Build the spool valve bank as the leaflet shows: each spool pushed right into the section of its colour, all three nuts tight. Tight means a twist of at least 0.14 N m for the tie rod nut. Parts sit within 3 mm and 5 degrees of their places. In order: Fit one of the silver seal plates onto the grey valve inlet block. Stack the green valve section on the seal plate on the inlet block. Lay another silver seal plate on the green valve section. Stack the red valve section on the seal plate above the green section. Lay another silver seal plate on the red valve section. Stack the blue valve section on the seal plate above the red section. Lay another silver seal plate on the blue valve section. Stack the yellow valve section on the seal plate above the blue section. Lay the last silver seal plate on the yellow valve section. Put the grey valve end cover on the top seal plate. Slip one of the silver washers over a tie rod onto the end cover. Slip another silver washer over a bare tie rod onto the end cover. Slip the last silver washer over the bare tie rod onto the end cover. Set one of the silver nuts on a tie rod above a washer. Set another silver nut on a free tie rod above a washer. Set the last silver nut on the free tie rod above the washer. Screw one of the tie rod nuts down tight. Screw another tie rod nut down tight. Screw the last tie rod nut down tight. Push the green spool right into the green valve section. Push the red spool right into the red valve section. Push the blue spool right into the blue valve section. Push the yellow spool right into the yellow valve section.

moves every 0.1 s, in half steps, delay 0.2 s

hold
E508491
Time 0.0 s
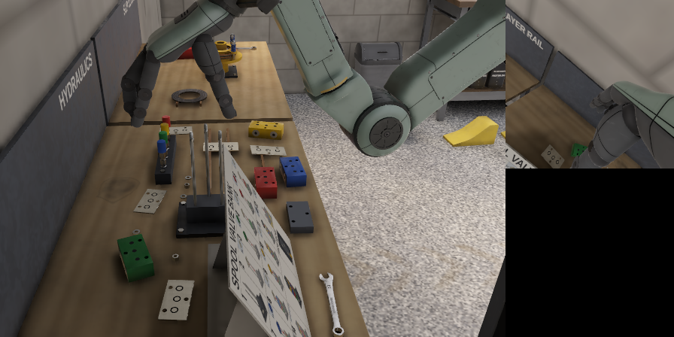C530 R475573419500600500401500483115t519487648i527625649m505626650r484626645e552586439

E527470
E546450
E550445
E536460
hold
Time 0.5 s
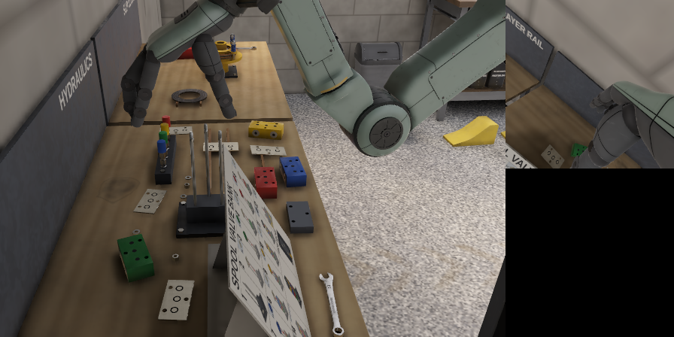C530 R475573419500600500401500483115t519487648i527625649m505626650r484626645e552586439

hold
hold
hold
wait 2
R496490502499492506500
R492482503497486512500
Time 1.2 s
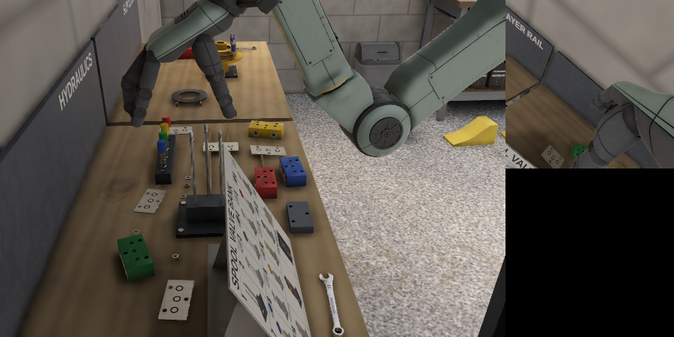C530 R475573419500600500401500483115t519487648i527625649m505626650r484626645e552586439

R494486503497492510500
R498496502498498504500
hold
hold
Rm500499500
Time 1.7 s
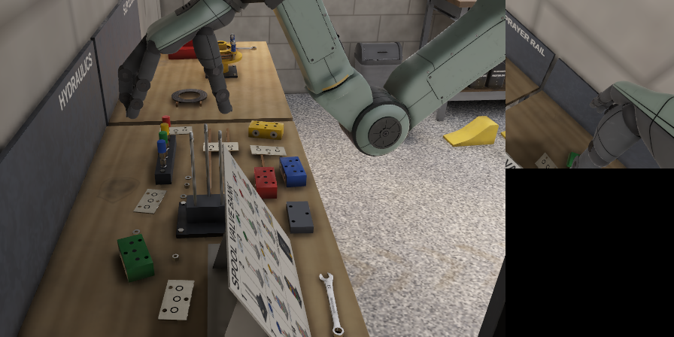C530 R473571420494600498403493477115t519487648i527625649m505626650r484626645e552587441

R500498500i498500500m500482500r500490501
Ri495500500m500452485r500456495
Ri493500499m502436458r502427464
Rm503450444r503439441
Rm503478458r503471448
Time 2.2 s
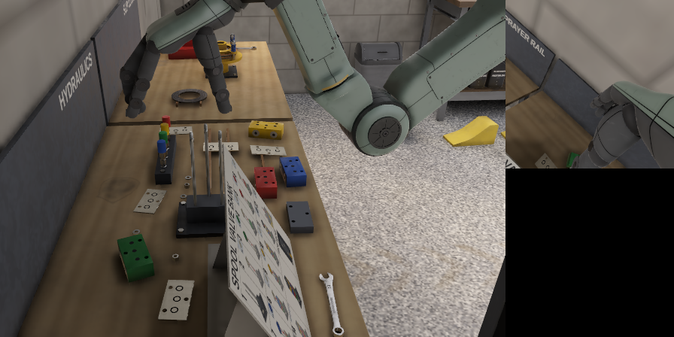C530 R473571420494600498403493477107t519487648i525625649m505602647r484609646e552587441

Rr501496471
hold
Rr500500495
hold
hold
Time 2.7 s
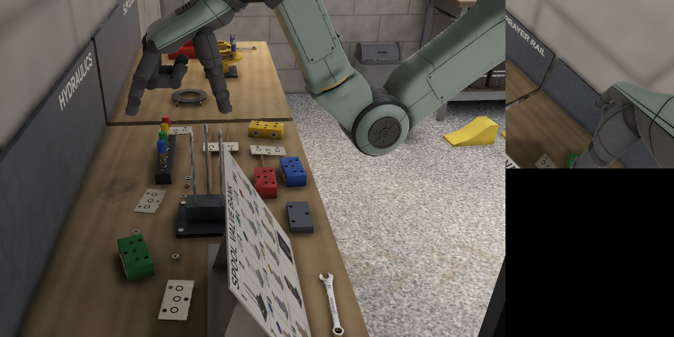C530 R473571420494600498403493477083t520487648i520625648m508553590r487549582e552587441

hold
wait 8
R516510520499496506500t500501500i500495501
R533522544498494514500t500504501i500489502
R548534569496494519500t500507501i500487501
R558542586496492521500t500509501i500488501
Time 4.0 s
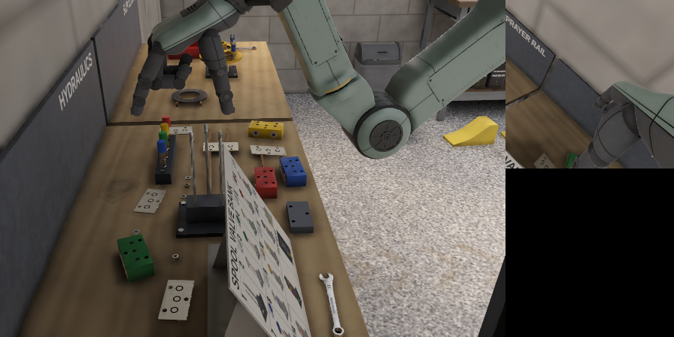C530 R475572422490599498404490475080t520488648i520622649m508553590r487548580e554589443

R561552592498492514500t500510500i500490500
R557558592499492506500t500510500i500490498
R553562591502492496500t500510500i500489492
R549564591503492490500t500510499i500492491
R547566591504492483500t500510495i500496492
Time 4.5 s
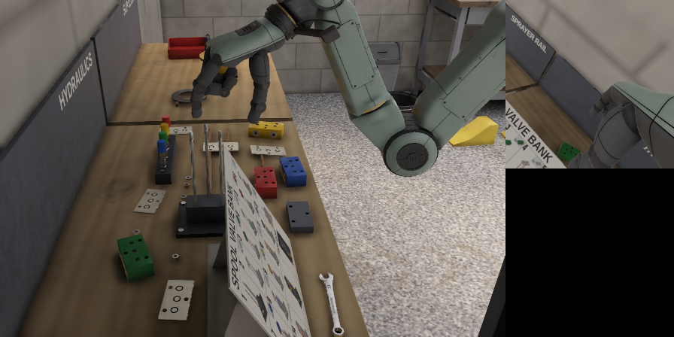C530 R488584444477597494408476469058t520501649i520604649m508553590r487548580e575607459

R544570590506492479500t500511487i500497493
R540574586507492477500t501509494i500496498m500500499r500500499
R538578582508492479500t501513502i502487495m500500496r500500497
R535580579506494485500t500498501i500500499m499500500r500501500
R533586577505496489500t500500495i500502500r500500501
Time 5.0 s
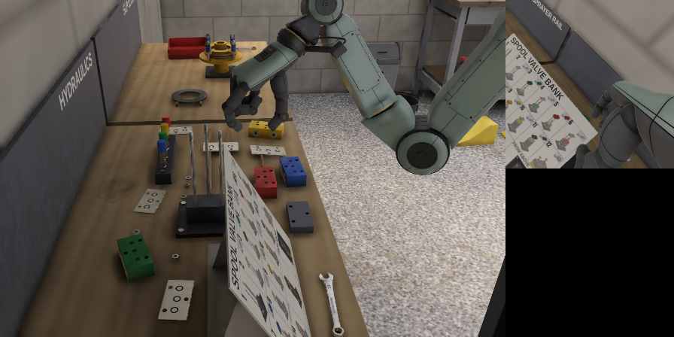C530 R503605471494600497409493460034t521519640i520592638m508553590r487548580e587613469

R529590575503498494500t499506495i500497500m500500499r500500499
R526596571t500517495i502485496m501500496r500500496
R519602562t500497496i500504499m500500501r500500501
R512604551
R504598534i498512502
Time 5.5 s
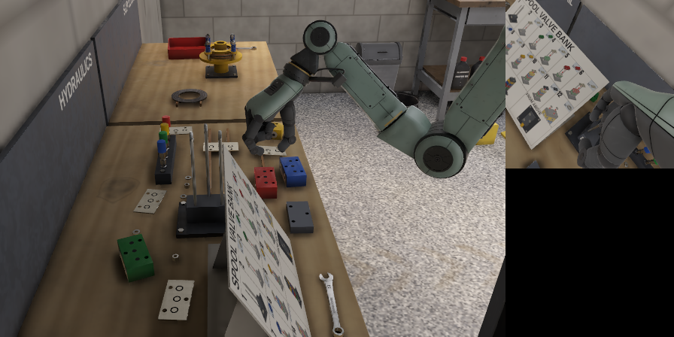C530 R511631492501600499409500458016t520531637i522580634m508553587r487549577e599617473

R500586514
R497558490
R497532476
R498512480
hold
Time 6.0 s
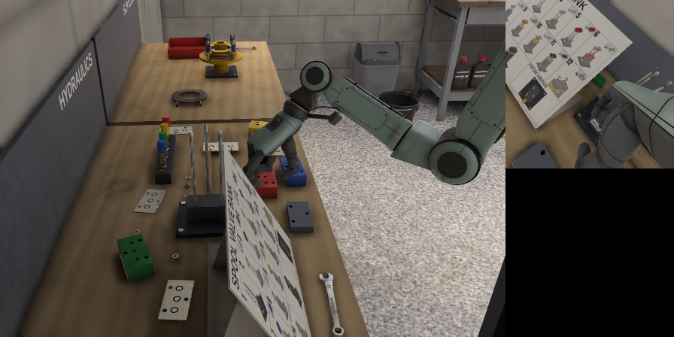C530 R512653496501600500409501458035t521519634i521593636m508553590r487548580e606619470

hold
hold
R503500490
R506500479
R507500477
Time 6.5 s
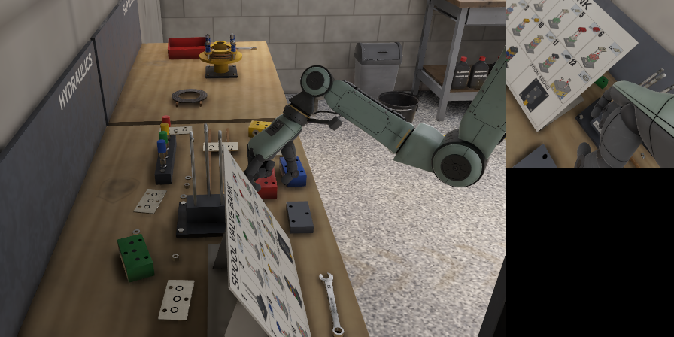C530 R512653495500600500409500458035t521519634i521593636m508553590r487548580e607620469

R505500477500502502500
R503502477
R503502475
R501500476
R501500476
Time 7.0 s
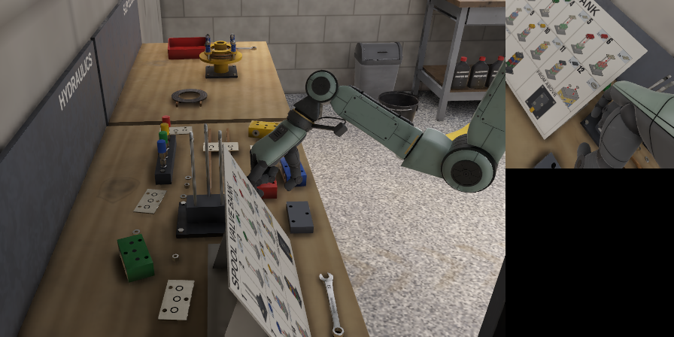C530 R513654488500600500409500459035t521519634i521593636m508553590r487548580e611621466

R503500475
R503500475
R501500478
R502500480
R501500488
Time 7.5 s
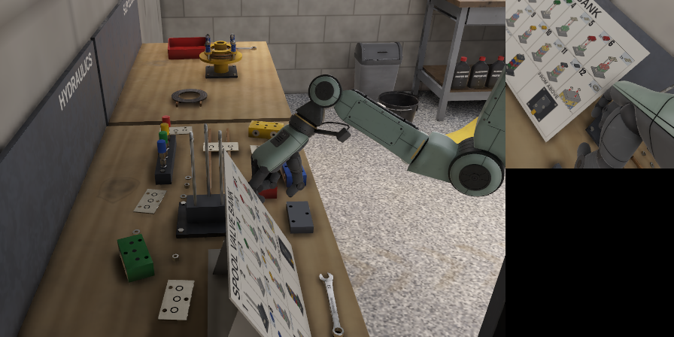C530 R514654482500600500409500459035t521519634i521593636m508553590r487548580e614622463

hold
R500500498
hold
R500498502
R498498518i500499500
R498498534
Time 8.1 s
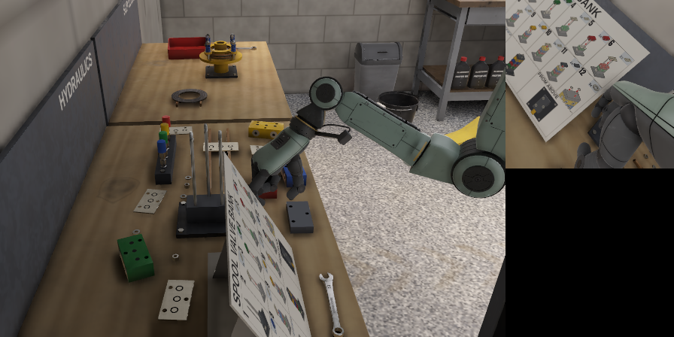C530 R514654479500600500409500459035t521519634i521593636m508553590r487548580e615622462

R498496532502506498500i500500499
R496490521504512496500i500501500
R497492508504510498500
hold
hold
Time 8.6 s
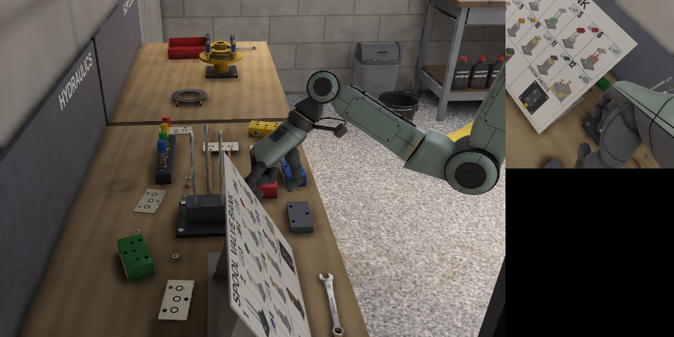C530 R513652486501600501407502463035t521519634i521593636m508553590r487548580e612621464

hold
hold
B500500497
B500500490
B500500483
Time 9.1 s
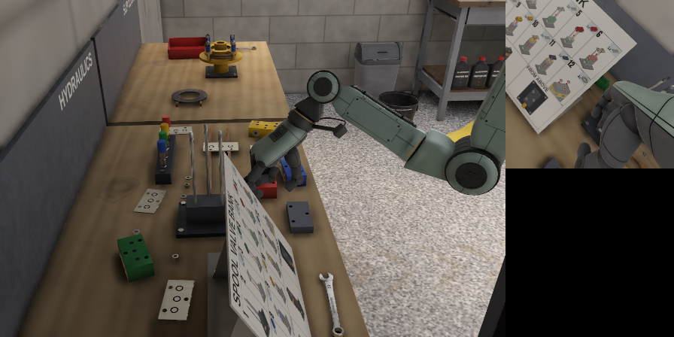C530 R513652486501600502407502464035t521519634i521594636m508553590r487548580e612621464

B500500476
R500500502 B500500470
B500500465
B500500459
B500500454
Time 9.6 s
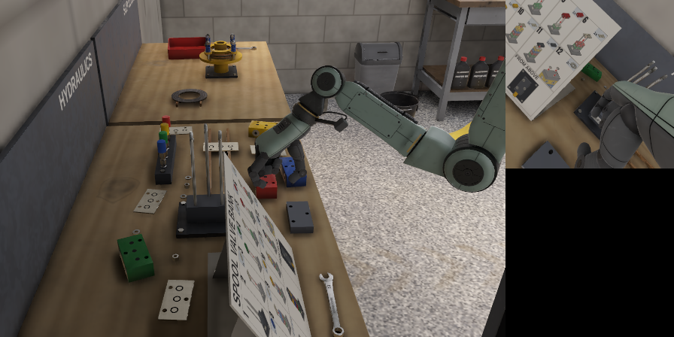C530 R516652498502600502404502472035t521519634i521594636m508553590r487548580e613621467

R500500502 B500500449
B500500445
B500500441
B500500438
B500500436
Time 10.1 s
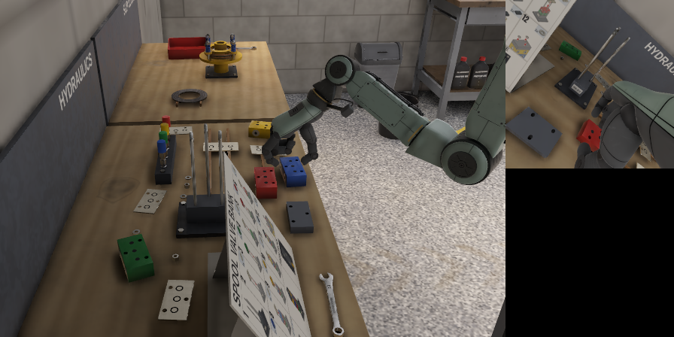C530 R526652523502600502400502491035t521519634i521594636m508553590r487548580e615621473

B500500434
B500500433
B500500433
B500500433
B500500434
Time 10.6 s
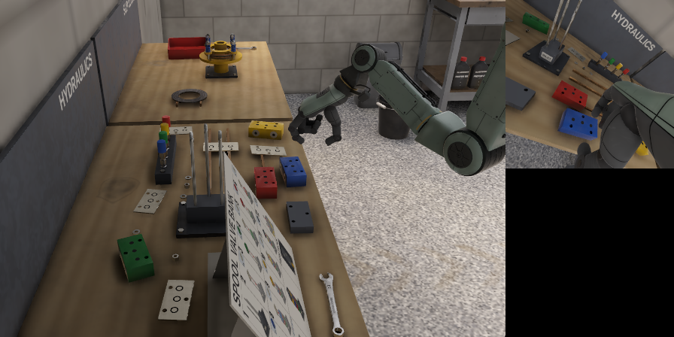C530 R546652551502600501401502517035t521519634i521594636m508553590r487548580e619621481

B500500436
B500500438
B500500441
B500500445
B500500449
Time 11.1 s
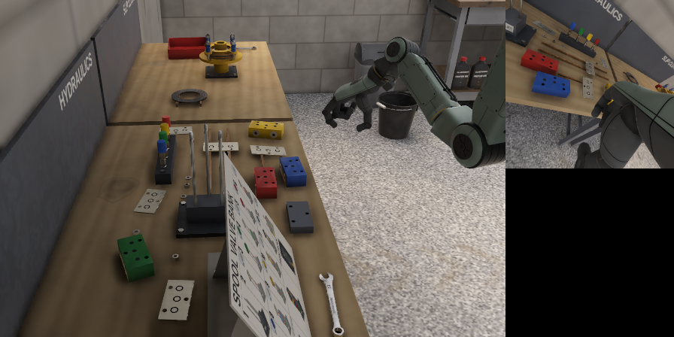C530 R572652574502600500409502540035t521519634i521594636m508553590r487548580e626621488

B500500454
B500500459
B500500465
B500500470
B500500476
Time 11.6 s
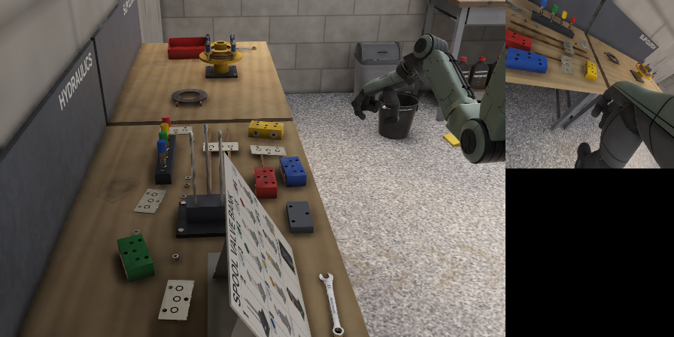C530 R592652585502600500417502555035t521519634i521594636m508553590r487548580e632621492

R498498499 B500500483
R496498498 B500500491
R498500499
B505500500
B513500500
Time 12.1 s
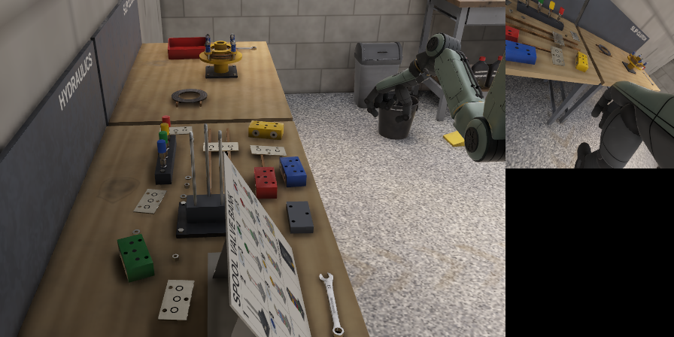C530 R602652589502600500421502562035t521519634i521594636m508553590r487548580e634621493

B522500500
B530500500
B538500500
B544500500
B549500500
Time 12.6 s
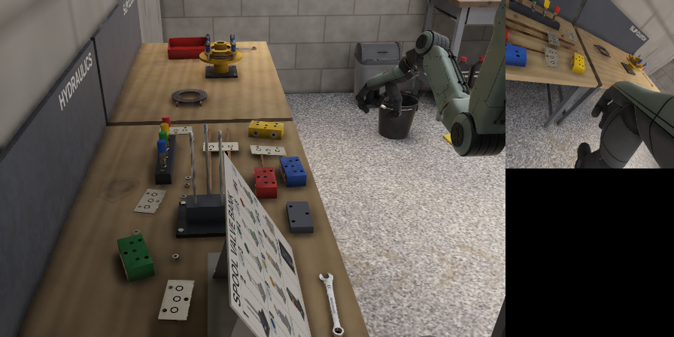C530 R595652597502600500421502562035t521519634i521594636m508553590r487548580e628621500

B553500500
B557500500
B560500500
B561500500
B560500500
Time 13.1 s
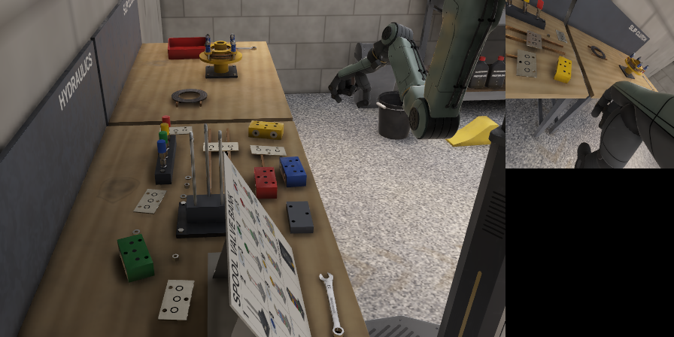C530 R576652620502600500421502562035t521519634i521594636m508553590r487548580e610621521

B558500500
B555500500
B551500500
B546500500
B541500500
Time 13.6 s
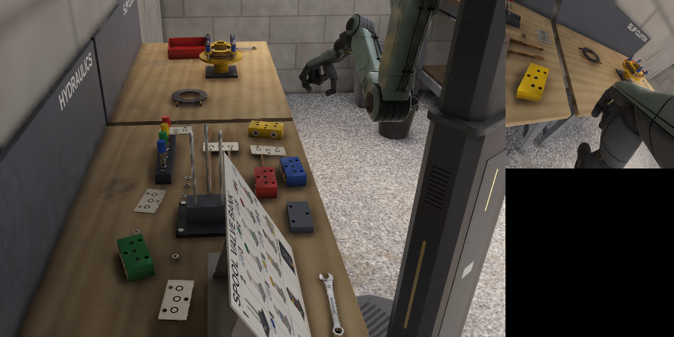C530 R555652644502600500421502562035t521519634i521594636m508553590r487548580e589621546

B533500500
B525500500
B517500500
B509500500
B502500502
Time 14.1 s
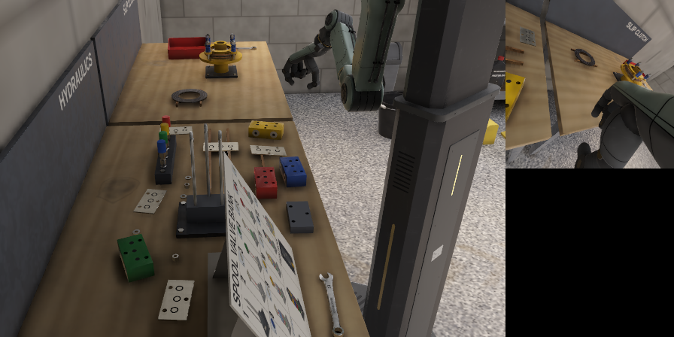C530 R543653659503600500421502562035t521519634i521594636m508553590r487548580e575621562

B499500509
B499500518
B500500527
R496500500 B500500535
B500500542
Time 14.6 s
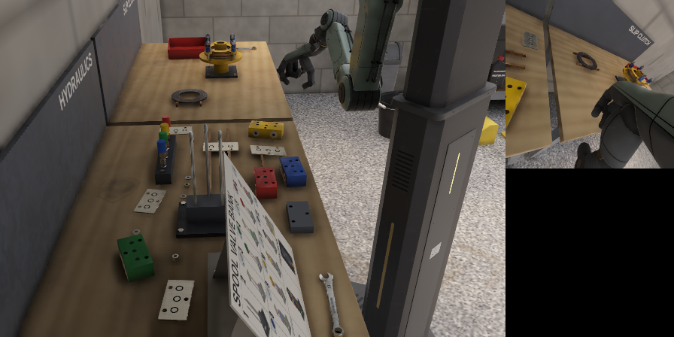C530 R538652657502600500419502559035t521519634i521594636m508553590r487548580e573621563

R498500499 B500500548
B500500554
B500500558
B500500561
B500500564
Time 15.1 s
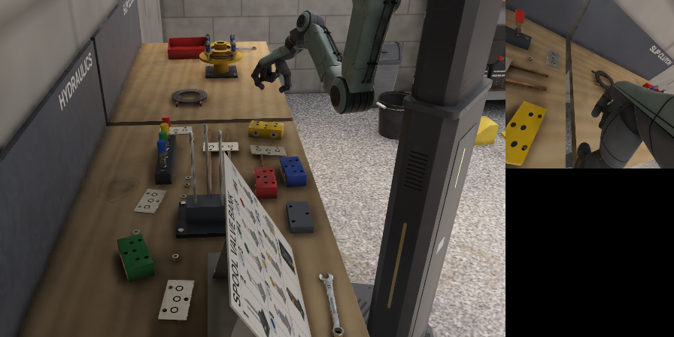C530 R515652646502600500410502543035t521519634i521594636m508553590r487548580e568621560

B500500565
B500500564
B500500563
B500500561
B500500556
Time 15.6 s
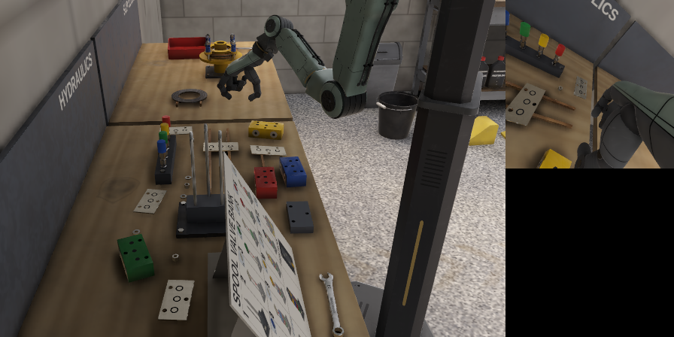C530 R488652624502600501402502520035t521519634i521594636m508553590r487548580e561621554

B500500551
B500500546
B500500539
B500500531
B500500523
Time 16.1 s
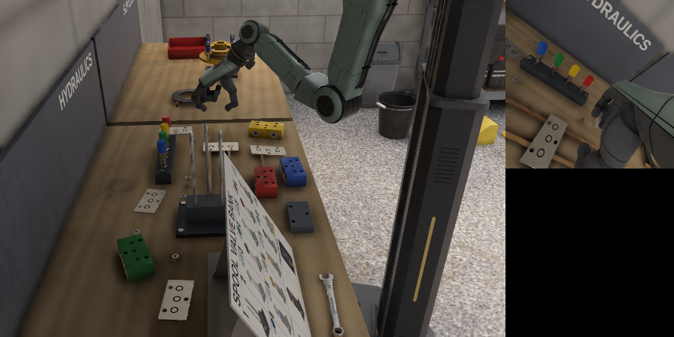C530 R471652602502600501400502500035t521519634i521594636m508553590r487548580e556621547

R501500502 B500500515
hold
R501500502
hold
hold
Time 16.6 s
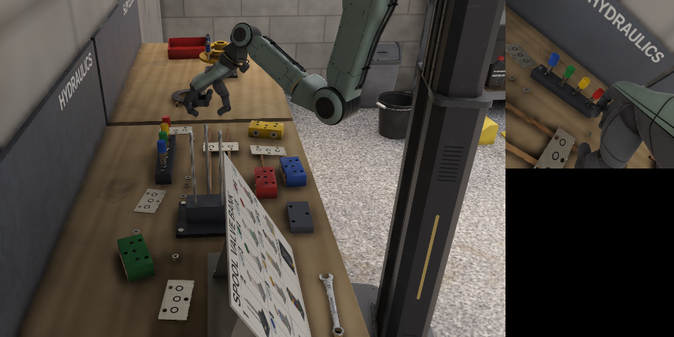C530 R467652595502600502400502494035t521519634i521594636m508553590r487548580e555621545

hold
R492504508500512500500
R482510519500528500500
R472516530500542500500
R462520539500554500500
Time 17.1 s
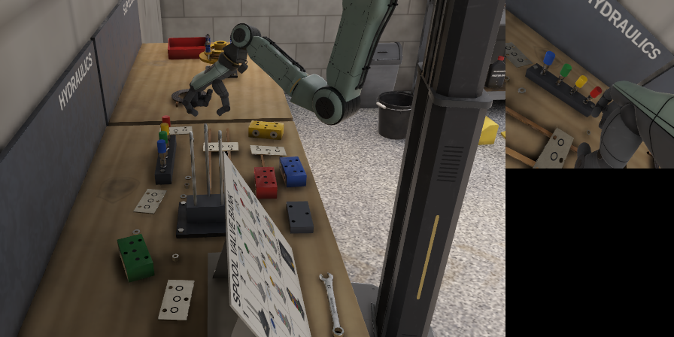C530 R466653597502600501400502501035t521519634i521594636m508553590r487548580e555621545

R457524546501560502500
R454524549501562502500
R449524549503564501500
R449526549503564503500
R449526547503562503500
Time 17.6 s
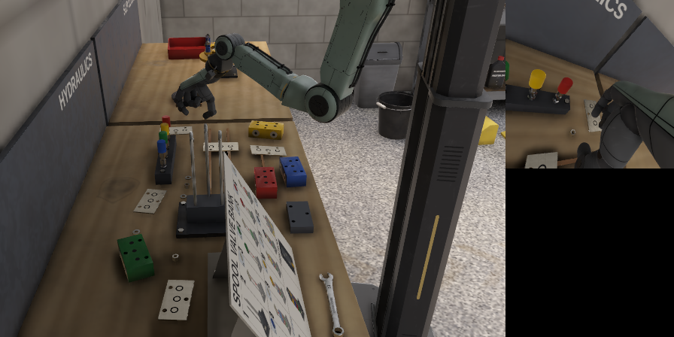C530 R455659608502600499414503551035t521519634i521594636m508553590r487548580e550620546

R450524546503560501500
R450522546503560501500
R451524543503560501500
R457520537503556501500
R464516531503548501500
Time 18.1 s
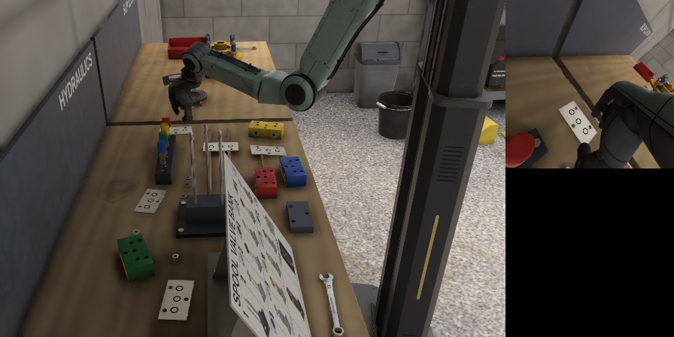C530 R441666621501600499457502590035t521519634i521594636m508553590r487548580e534615552

R475516522503536501500
R486518513502524499500
R494512505502512499500
hold
hold
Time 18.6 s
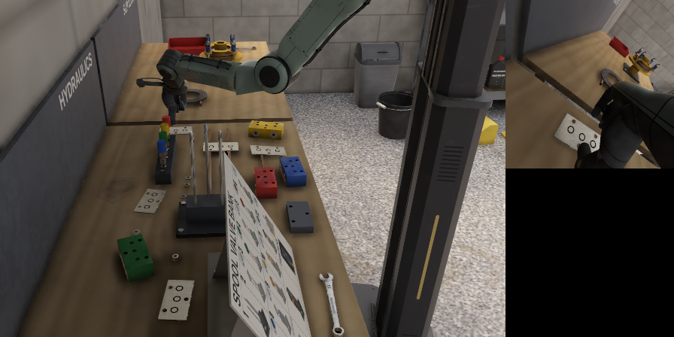C530 R434672627500600499491501600035t521519634i521594636m508553590r487548580e517605558

hold
hold
R503516501500498500500
R507530501500496500500
R508536503501496502500
R505534502501496502500
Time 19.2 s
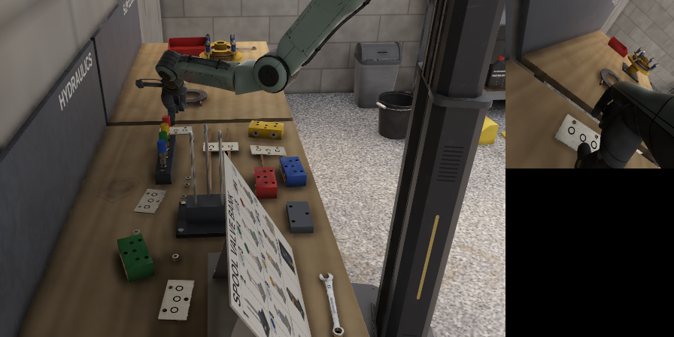C530 R433672627500600500492500600035t521519634i521594636m508553590r487548580e516605559

R504530500
R502524499
R500516500
R502514499
hold
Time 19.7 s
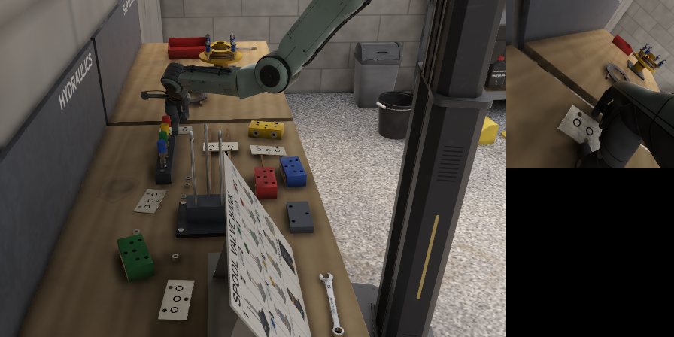C530 R435681628500600500489500599035t520519634i521593636m508553590r487548580e517605559

R500514500i500499501
Rt501499501
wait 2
R501512497t502504495i501497495
Rt502505495i501496495
Rt501505496i501496496
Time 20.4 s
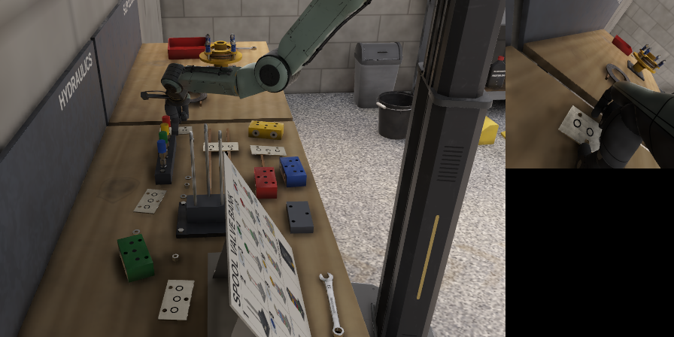C530 R435681628499600501489499599035t520519634i521593636m508553590r487548580e517605559

R500502500t500498501i500500499
Rt500507501i501491498m500500498r500500498
R500500500t501516498i503483495m500499496r500500496
R500496500t501525494i504476491
R502490499m501500496r500500496
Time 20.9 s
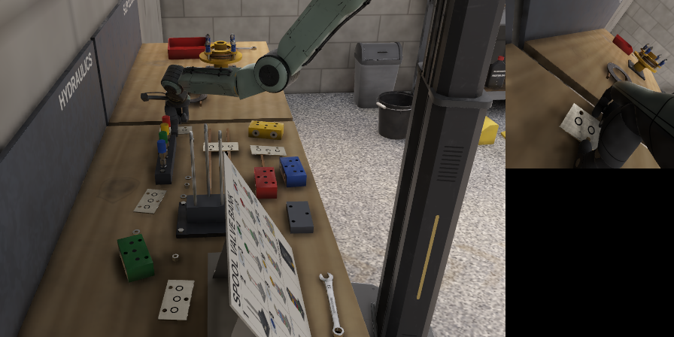C530 R435682628500600500489500599030t522522631i522590631m508553589r487548579e517605559

R502476499t502525491m501500496r500500497
R500458500t502526490m500500496r500500497
R502442499m500500496r500501497
R505434498m500500496r500501497
R511442495
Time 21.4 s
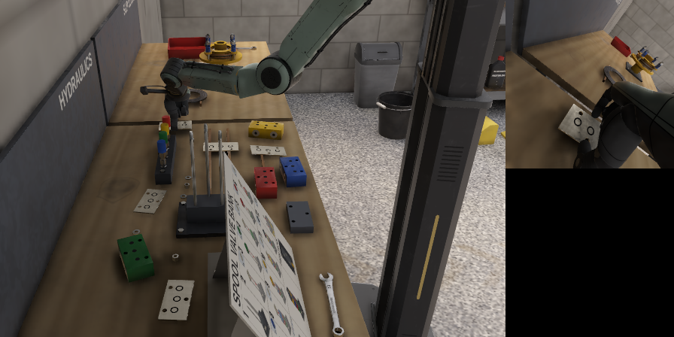C530 R435676628500600500489500599029t522522632i522589631m508552582r487549573e518606558

R515458495t501526490m500500497r500501497
R512478497
Rm500501498r500501498
Rm500501498r500501498
hold
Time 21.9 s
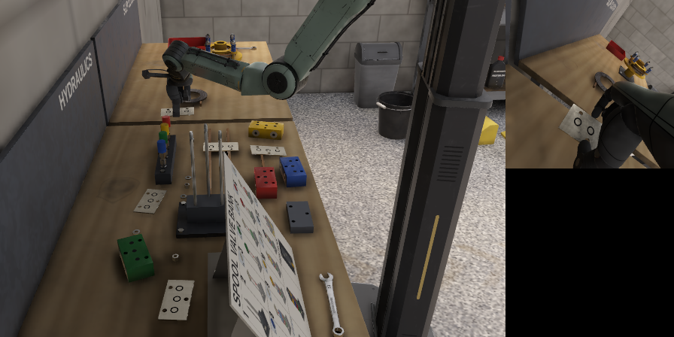C530 R438664627499600500489499599029t522522632i522589631m508552577r487550569e522608557

hold
hold
B497500502
B487500506
B474500512
B462499517
